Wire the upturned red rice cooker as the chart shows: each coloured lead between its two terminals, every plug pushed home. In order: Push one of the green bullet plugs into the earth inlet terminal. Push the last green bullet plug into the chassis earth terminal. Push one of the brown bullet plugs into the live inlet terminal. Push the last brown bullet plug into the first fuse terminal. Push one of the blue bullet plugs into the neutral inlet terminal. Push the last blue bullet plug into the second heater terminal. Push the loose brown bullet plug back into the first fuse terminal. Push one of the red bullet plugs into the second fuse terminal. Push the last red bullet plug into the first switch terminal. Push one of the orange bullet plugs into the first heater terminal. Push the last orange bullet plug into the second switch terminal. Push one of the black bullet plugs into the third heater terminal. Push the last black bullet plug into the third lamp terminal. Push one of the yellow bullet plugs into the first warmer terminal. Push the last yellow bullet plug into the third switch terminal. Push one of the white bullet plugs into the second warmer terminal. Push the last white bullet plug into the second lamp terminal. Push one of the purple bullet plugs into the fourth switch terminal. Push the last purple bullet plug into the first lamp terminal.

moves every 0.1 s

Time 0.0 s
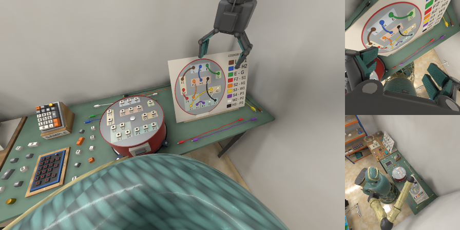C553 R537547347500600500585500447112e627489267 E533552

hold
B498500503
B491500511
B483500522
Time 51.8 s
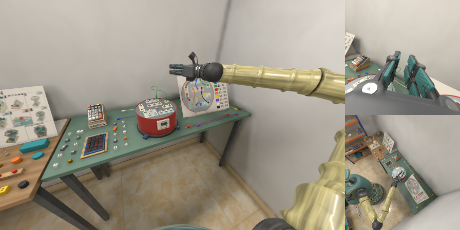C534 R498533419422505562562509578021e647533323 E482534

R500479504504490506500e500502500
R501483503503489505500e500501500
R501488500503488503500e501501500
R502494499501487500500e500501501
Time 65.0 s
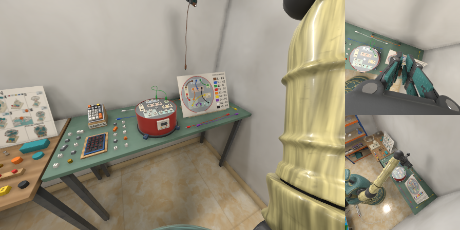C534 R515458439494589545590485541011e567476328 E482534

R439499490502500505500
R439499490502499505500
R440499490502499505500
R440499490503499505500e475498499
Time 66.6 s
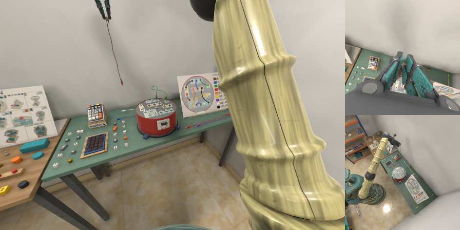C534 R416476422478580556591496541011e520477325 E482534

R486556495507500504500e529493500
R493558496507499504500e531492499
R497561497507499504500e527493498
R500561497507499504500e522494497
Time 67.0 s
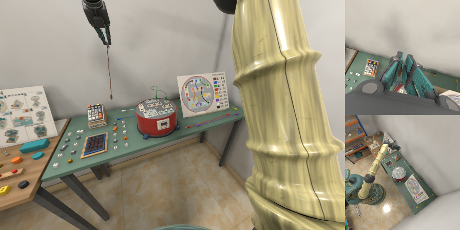C534 R411502420474572565591496540011e530474324 E482534

R502561497506499504500e515495496
R503560498506500504500e507494494
R502561498507500504500e499494492
R503561498507499504500e491494489
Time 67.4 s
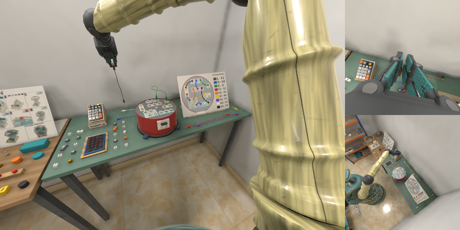C534 R412528420470563572591498540011e533472322 E482534

R513557499507499504500e491492485
R526551499507500503500e494490482
R542540500506500503500e506489483
R554528502506500504500e526491492
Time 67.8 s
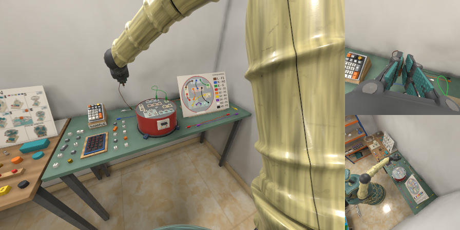C534 R422550420466554577591498541011e532467315 E482534

R560521502506500504500e548499508
R560519503506500503500e562509521
R551524503506501503500e560518527
R539527502506501503500e549523528
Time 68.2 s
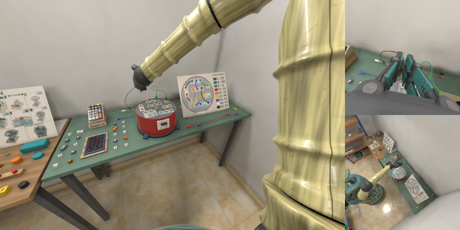C534 R447560422463544582591500541011e555471322 E482534

R521519501
R507507501
hold
hold
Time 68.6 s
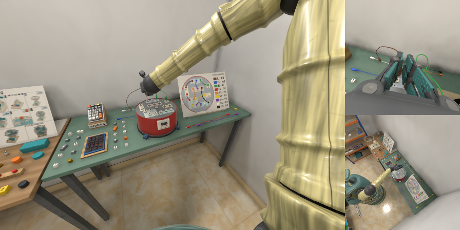C534 R453565422463541583591500540011e563475327 E482534

R500500500500500500500
hold
hold
R502509500
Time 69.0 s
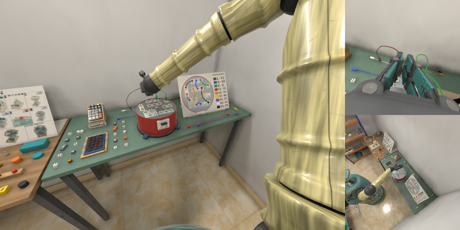C534 R453565422463541583591500541011e562475327 E482534

R503516500
R503514501
hold
hold
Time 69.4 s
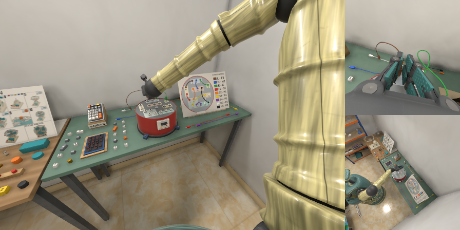C534 R454569422463541583591500540011e564477330 E482534

hold
hold
hold
hold
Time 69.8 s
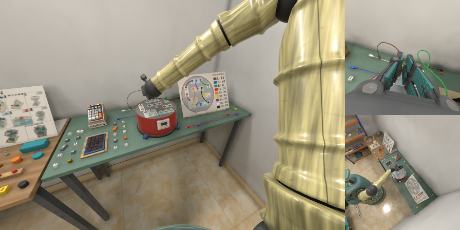C534 R454569422463541583591500540011e564477330 E482534

R500501500
hold
R500500500
R500499500501500500500
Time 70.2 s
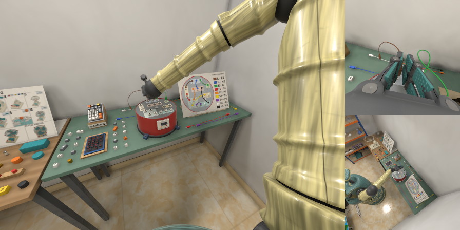C534 R454570422463541583591500540011e564478331 E482534

hold
hold
R499500499
hold
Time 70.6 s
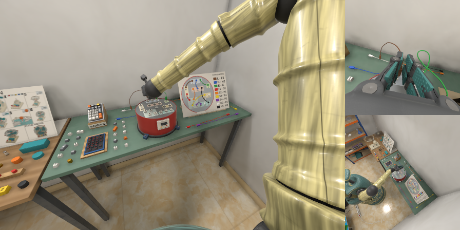C534 R454569422463540584591500540011e564478331 E482534

hold
R500500500
hold
hold
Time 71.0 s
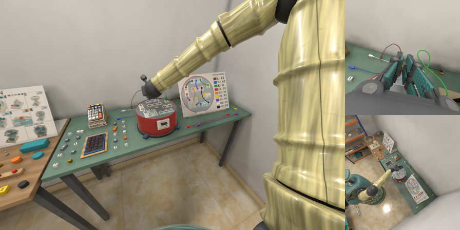C534 R454570422463540584591500540011e564478331 E482534

hold
hold
hold
hold
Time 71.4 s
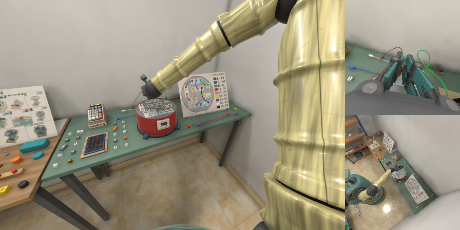C534 R454570422463540584591500540011e564478331 E482534

hold
hold
hold
hold
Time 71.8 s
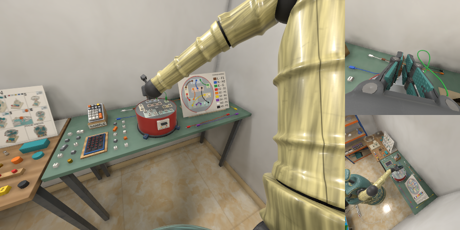C534 R454570422463540584591500540011e564478331 E482534

hold
hold
hold
hold
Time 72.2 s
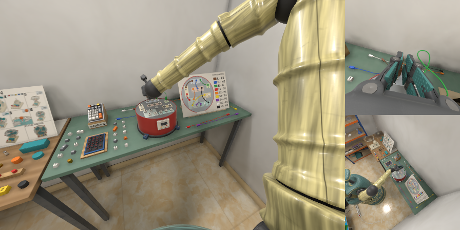C534 R454570422463540584591500540011e564478331 E482534

R497506505
R494511510
R495513508
R498508502e497504506
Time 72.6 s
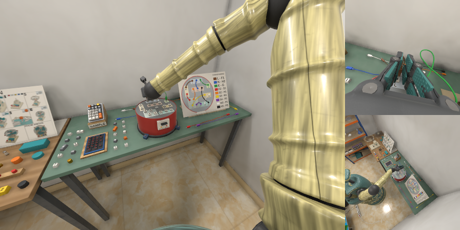C534 R452573425463541584591500540011e562481334 E482534

R501503496e500500501
R502502494e502498498
R503502493
R503502493
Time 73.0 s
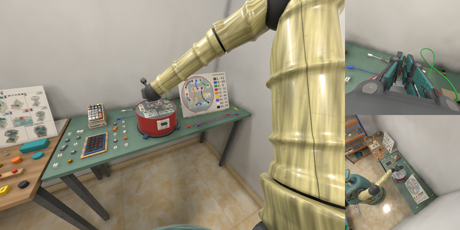C534 R453574424463540584591500540011e563481335 E482534

R502504493
R502505494499500500494
R501506497499500500494
R500508499499500499494
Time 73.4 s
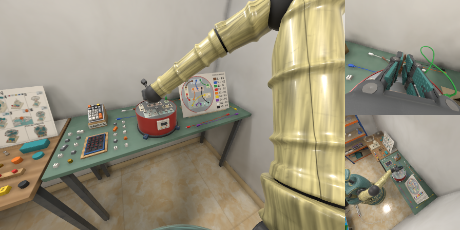C534 R453575422463539584591500540010e564481335 E482534

R500508500
R500509501
R500509501
R500506501
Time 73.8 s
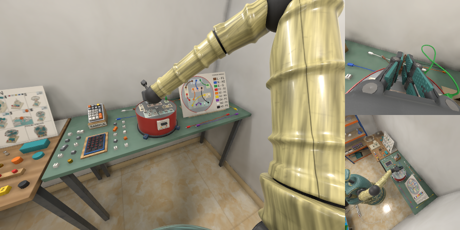C534 R453576422463539584591500540010e563482336 E482534

R500504501
R500501501498500500500
hold
hold
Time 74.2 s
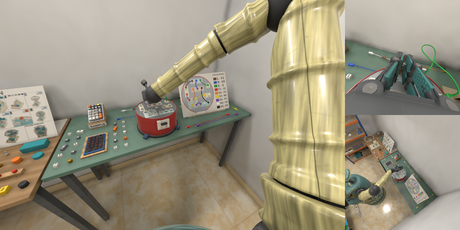C534 R453576422463540584591500540010e563482335 E482534

R500500500500500500500
hold
hold
hold
R499500500500500500510
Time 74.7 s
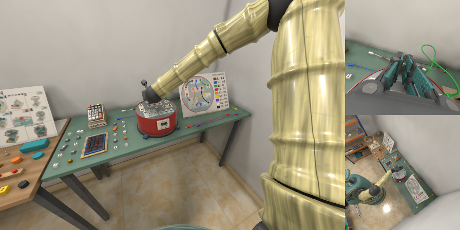C534 R453576422463540584591500540010e564482335 E482534

R499500500500500500507
hold
hold
R501499499
